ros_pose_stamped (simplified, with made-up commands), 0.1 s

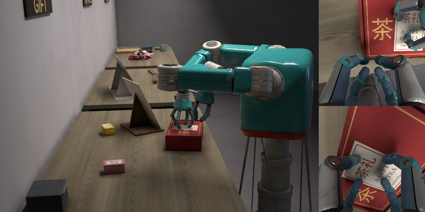R 427 -39 83, 3 1 -100, -99 12 -3, 52, tips 0 -34 123, 32 0 123, 0 32 123, -33 0 123. L 325 40 145, 27 5 -96, 81 -56 20, 18, tips 0 16 123, 15 0 123, 0 -15 123, -15 0 123. Base. Camera -160 1715 665, 36 -90 -26, -93 -36 -3
right_pose: {position: {x: 0.4269, y: -0.0392, z: 0.0827}, orientation: {x: -0.664, y: 0.748, z: -0.005, w: 0.015}}
right_gripper: {position: 0.0522}
right_thumb: {thumb_x: 0.0000, thumb_y: -0.0336, thumb_z: 0.1231}
right_index: {index_x: 0.0322, index_y: 0.0000, index_z: 0.1230}
right_middle: {middle_x: 0.0000, middle_y: 0.0320, middle_z: 0.1230}
right_ring: {ring_x: -0.0334, ring_y: 0.0000, ring_z: 0.1228}
left_pose: {position: {x: 0.3254, y: 0.0403, z: 0.1452}, orientation: {x: 0.873, y: 0.469, z: 0.130, w: 0.042}}
left_gripper: {position: 0.0176}
left_thumb: {thumb_x: 0.0000, thumb_y: 0.0158, thumb_z: 0.1227}
left_index: {index_x: 0.0152, index_y: 0.0000, index_z: 0.1227}
left_middle: {middle_x: 0.0000, middle_y: -0.0153, middle_z: 0.1229}
left_ring: {ring_x: -0.0151, ring_y: 0.0000, ring_z: 0.1233}
base: {forward: 0.0000, left: 0.0000, turn_left: 0.000}

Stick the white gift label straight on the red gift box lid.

right_pose: {position: {x: 0.4269, y: -0.0395, z: 0.0775}, orientation: {x: -0.662, y: 0.749, z: -0.005, w: 0.016}}
right_gripper: {position: 0.1020}
right_thumb: {thumb_x: 0.0000, thumb_y: -0.0586, thumb_z: 0.1231}
right_index: {index_x: 0.0662, index_y: 0.0000, index_z: 0.1220}
right_middle: {middle_x: 0.0000, middle_y: 0.0670, middle_z: 0.1210}
right_ring: {ring_x: -0.0584, ring_y: 0.0000, ring_z: 0.1228}
left_pose: {position: {x: 0.3206, y: 0.0620, z: 0.1519}, orientation: {x: 0.872, y: 0.469, z: 0.129, w: 0.042}}
left_gripper: {position: 0.0582}
left_thumb: {thumb_x: 0.0000, thumb_y: 0.0388, thumb_z: 0.1227}
left_index: {index_x: 0.0402, index_y: 0.0000, index_z: 0.1227}
left_middle: {middle_x: 0.0000, middle_y: -0.0403, middle_z: 0.1229}
left_ring: {ring_x: -0.0401, ring_y: 0.0000, ring_z: 0.1233}
base: {forward: 0.0001, left: 0.0000, turn_left: 0.000}
